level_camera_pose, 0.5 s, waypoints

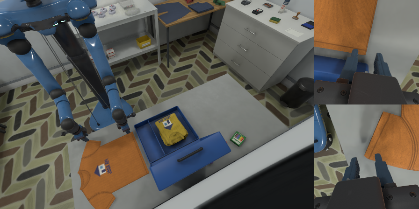R -606 983 382, 2 100 -1, 43 -2 -90, 34. L -299 976 432, 0 100 -2, -43 1 90, 34. Base. Camera 1823, -6 83 55, 100 8 0
R348746346502600499543498410034 L425744358500600498457501590034 B500500500

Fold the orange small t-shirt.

R348747345501600500543500410034 L427747359500600500457500590034
